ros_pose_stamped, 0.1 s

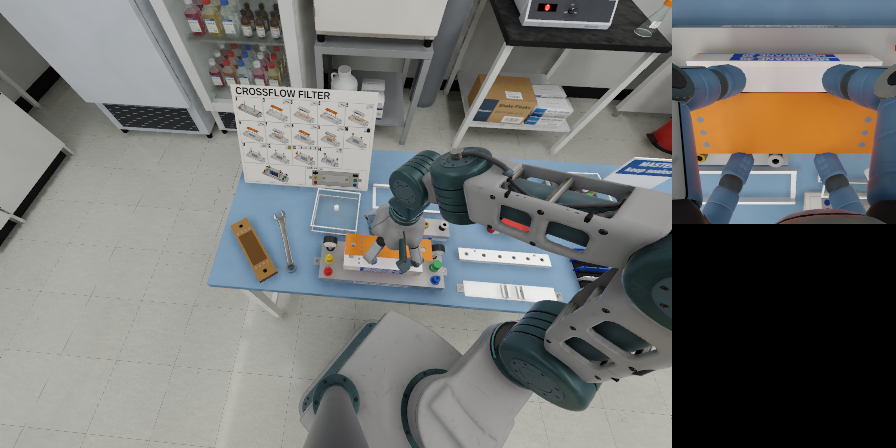R 256 286 153, 0 0 -100, 11 99 0, 83, tips 0 -51 158, 51 0 158, 0 51 158, -51 0 158. Base. Head 43 62. Camera -14 207 744, 34 32 -89, 69 -73 0
pose: {position: {x: 0.2564, y: 0.2863, z: 0.1531}, orientation: {x: -0.055, y: -0.998, z: -0.001, w: 0.001}}
gripper: {position: 0.0830}
thumb: {thumb_x: 0.0000, thumb_y: -0.0509, thumb_z: 0.1577}
index: {index_x: 0.0510, index_y: 0.0000, index_z: 0.1575}
middle: {middle_x: 0.0000, middle_y: 0.0511, middle_z: 0.1576}
ring: {ring_x: -0.0511, ring_y: 0.0000, ring_z: 0.1576}
base: {forward: 0.0000, left: 0.0000, turn_left: 0.000}
head: {pan: 0.758, tilt: 1.087}

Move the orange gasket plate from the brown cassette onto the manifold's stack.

pose: {position: {x: 0.2564, y: 0.2864, z: 0.1430}, orientation: {x: -0.055, y: -0.998, z: -0.001, w: 0.001}}
gripper: {position: 0.0685}
thumb: {thumb_x: 0.0000, thumb_y: -0.0494, thumb_z: 0.1574}
index: {index_x: 0.0484, index_y: 0.0000, index_z: 0.1572}
middle: {middle_x: 0.0000, middle_y: 0.0480, middle_z: 0.1573}
ring: {ring_x: -0.0481, ring_y: 0.0000, ring_z: 0.1573}
